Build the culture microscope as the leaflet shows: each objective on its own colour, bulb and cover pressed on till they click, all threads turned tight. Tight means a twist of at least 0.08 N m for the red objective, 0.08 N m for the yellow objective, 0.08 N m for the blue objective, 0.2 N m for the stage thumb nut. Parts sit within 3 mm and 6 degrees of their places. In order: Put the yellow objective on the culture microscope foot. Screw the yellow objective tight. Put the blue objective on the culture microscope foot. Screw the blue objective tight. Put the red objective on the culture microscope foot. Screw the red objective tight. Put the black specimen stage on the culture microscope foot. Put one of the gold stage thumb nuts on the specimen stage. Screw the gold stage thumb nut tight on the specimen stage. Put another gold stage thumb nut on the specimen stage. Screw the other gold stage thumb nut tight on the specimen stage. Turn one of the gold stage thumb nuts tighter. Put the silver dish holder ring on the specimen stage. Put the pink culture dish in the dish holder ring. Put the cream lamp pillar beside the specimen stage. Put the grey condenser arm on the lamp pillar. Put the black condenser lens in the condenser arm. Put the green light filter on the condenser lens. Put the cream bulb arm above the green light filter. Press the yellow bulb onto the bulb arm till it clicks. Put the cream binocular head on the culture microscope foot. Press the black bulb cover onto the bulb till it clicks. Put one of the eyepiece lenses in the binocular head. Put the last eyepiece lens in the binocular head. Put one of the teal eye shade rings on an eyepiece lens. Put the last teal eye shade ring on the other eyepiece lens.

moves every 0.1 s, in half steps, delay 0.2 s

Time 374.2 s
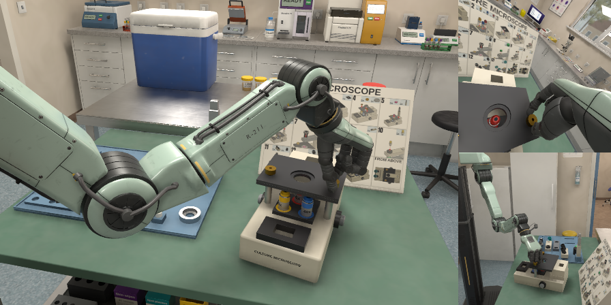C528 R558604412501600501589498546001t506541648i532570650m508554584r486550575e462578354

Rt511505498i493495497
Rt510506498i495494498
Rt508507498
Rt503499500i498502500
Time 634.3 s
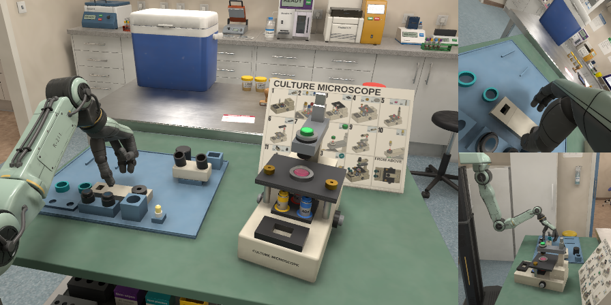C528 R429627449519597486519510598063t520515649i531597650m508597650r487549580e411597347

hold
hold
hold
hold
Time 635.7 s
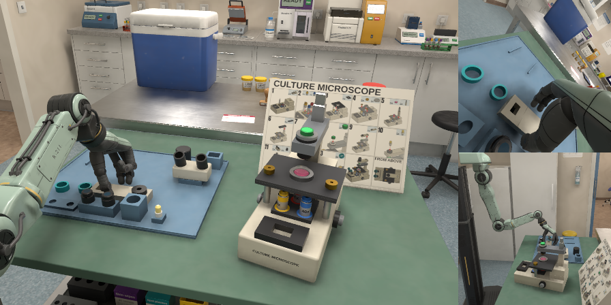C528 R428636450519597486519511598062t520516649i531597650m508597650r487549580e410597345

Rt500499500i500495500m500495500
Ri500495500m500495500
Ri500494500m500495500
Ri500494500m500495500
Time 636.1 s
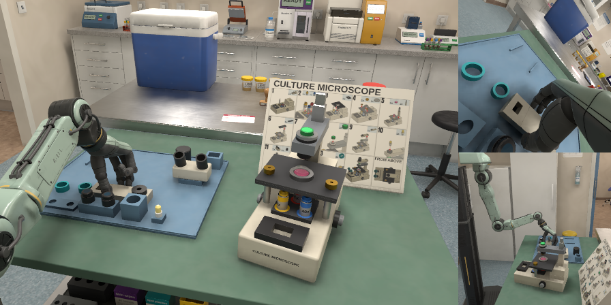C528 R428639450519597486519511598055t519516649i531591650m508590650r487549580e410597344

Ri500494500m500495500
Ri500494500m500495500
Ri500494500m500499500
Rt500508499i500496499m500497499r500500499
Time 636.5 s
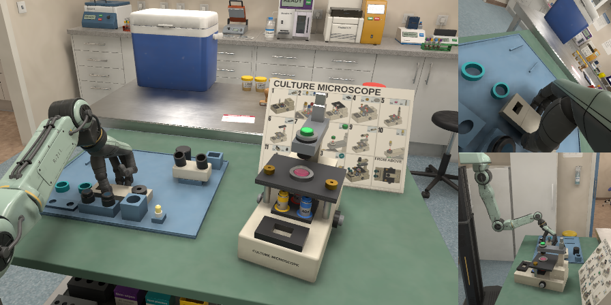C528 R428639450519597486519511598049t519516649i531585650m508584650r487549580e410597344

Rt501521497i499492498m500492497r500500497
Rt502532494i498486496m500486495r500500496
Rt503533493i498484495m499485494r500500496
R500498500t503534492i498482495m499483494r500500497
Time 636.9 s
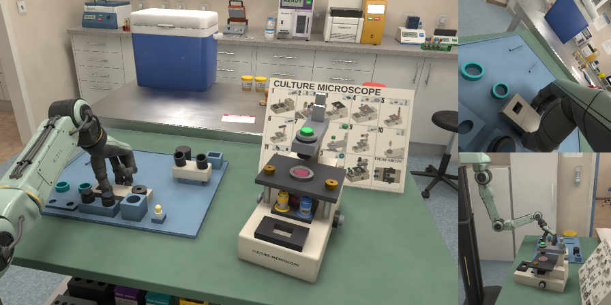C528 R428639450519597486519511598045t519519649i531583650m508583650r487549578e410597344

R500482500m499483494r500500497
R505460502500502500500r500500497
R523436508502508499500r500501497
R541424512500514500500r500501497
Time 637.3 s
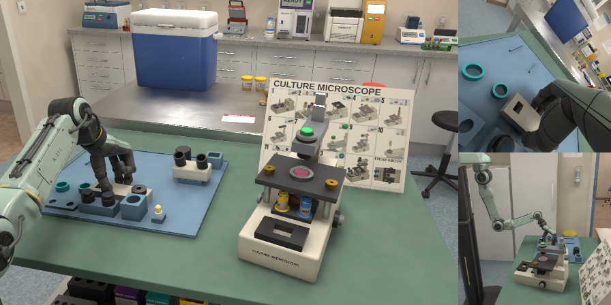C528 R428636450519597486519511598044t520519649i531583650m508582650r487549574e410597344

R562424519500520500500
R580430523500524500500r500501497
R587436524498528501500
R589440523497530499500
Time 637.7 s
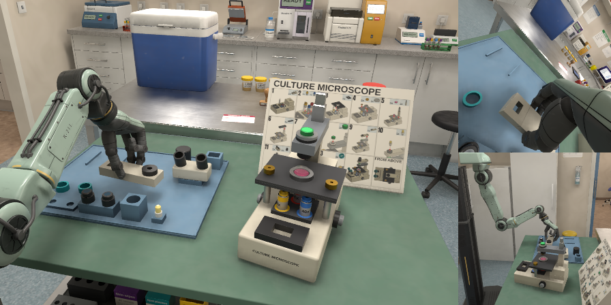C528 R438621453517597485530510595044t520519649i531583650m508582650r487550570e412595352

R591442522499530498500r500501499
R593442521502530499500
R592440519501530497500
R593440517499532498500
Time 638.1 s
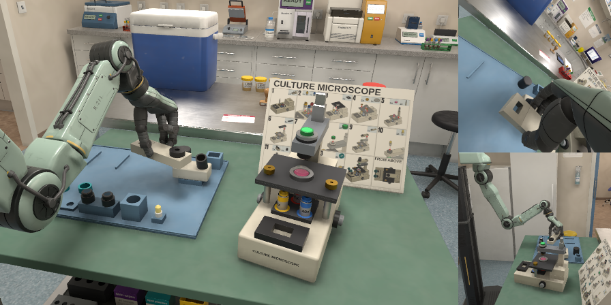C528 R458608458512597481551511586044t520519649i531583650m508582650r487551568e419589366

R593442514500532500500
R591442510500532500500
R591440506499534498500
R593438505501536497500
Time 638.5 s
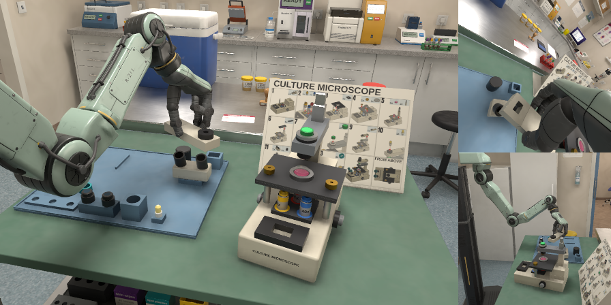C528 R478596461506597478570511571044t520519649i531583650m508582650r487551568e429581378

R593440500501536497500
R591442497499536498500
R588444492500536500500
R587444488502536499500
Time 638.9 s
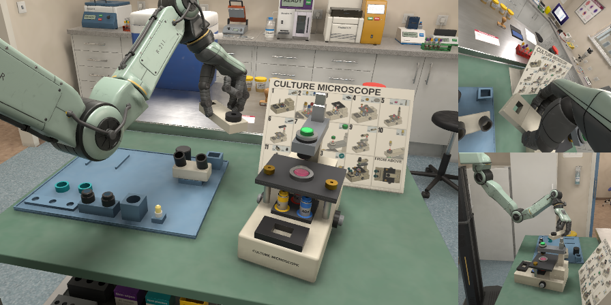C528 R499583462501597477586511549044t520519649i531583650m508582650r487551568e440569389

R584446483501536497500
R581446478499538498500
R578450472499538498500
R574452468501536497500
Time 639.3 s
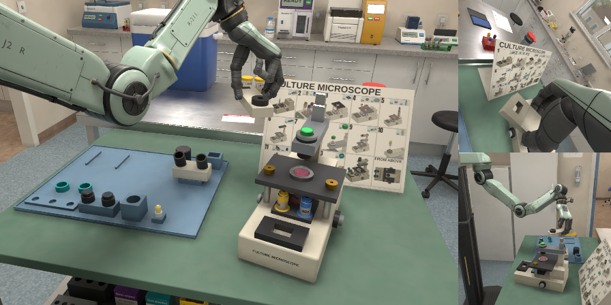C528 R518572459494597478597511523044t520519649i531583650m508582650r487551568e452555395

R569454463502536499500
R569456459500536500500
R566460454500536500500
R563466453499536498500
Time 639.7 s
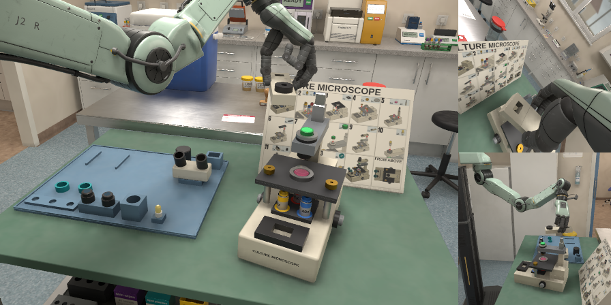C528 R534562451488597481599511495044t520519649i531583650m508582650r487551568e463541398

R560478455499534498500
R551494459500530500500
R533512473500520500500
R517522489499510498500
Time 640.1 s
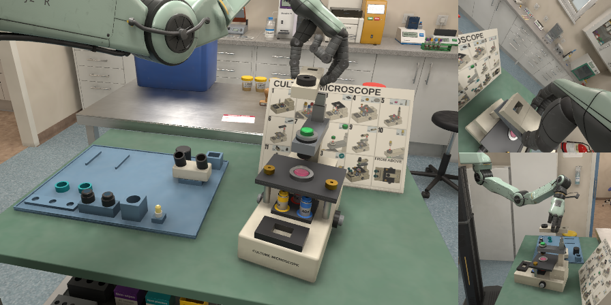C528 R547556442483597485594511468044t520519649i531583650m508582650r487551568e472528396

R505516497499504498500
R499504498
hold
hold
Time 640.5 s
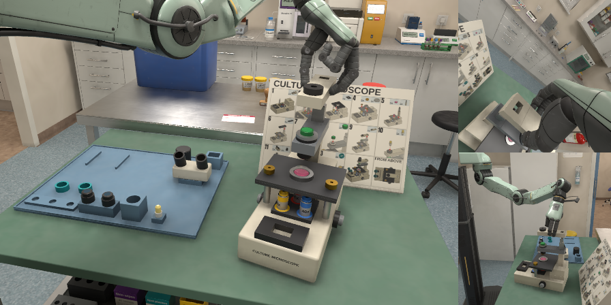C528 R551560439482597486592511461044t520519649i531583650m508582650r487551568e475525395

hold
hold
hold
hold
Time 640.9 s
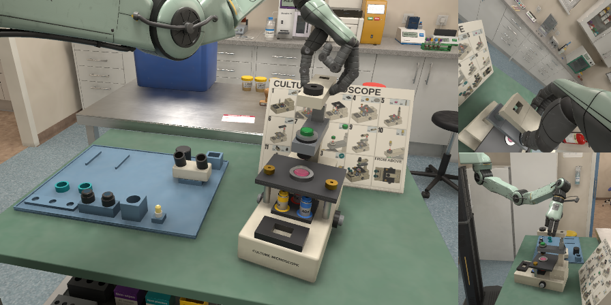C528 R551560439483597486592511461044t520519649i531583650m508582650r487551568e475526395

hold
R497496499
hold
Rt501534492
hold
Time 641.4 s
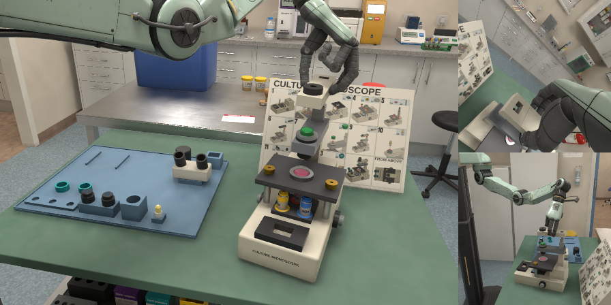C528 R551560439483597486592511461044t520519649i531583650m508582650r487551568e475526395

hold
R500500500
R500504500498500501500
R499508498
